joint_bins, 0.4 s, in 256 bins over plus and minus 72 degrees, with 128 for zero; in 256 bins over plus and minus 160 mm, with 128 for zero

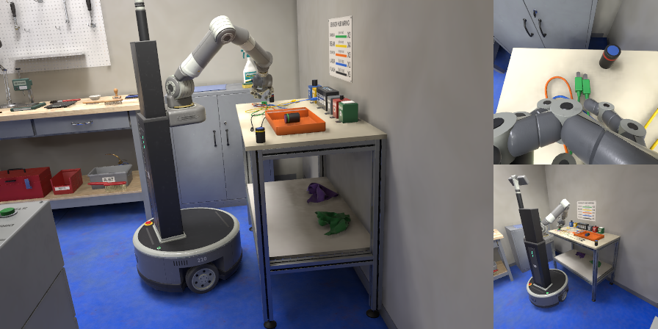R joints 60 48 76 117 -32 40 29, 576 138 916, 18 56 -81, 94 -33 -3, 16, tips 0 -17 167, 30 -52 60, 0 23 178, -30 -53 59. Torso joints 660. Base. Camera -406 -2128 1274, 33 89 -30, 93 -37 -8

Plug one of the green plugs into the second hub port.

127 126 126 134 129 115 135 27 128 128 128 128 128 128 128 128 128 128 128 128 128 128 128 128
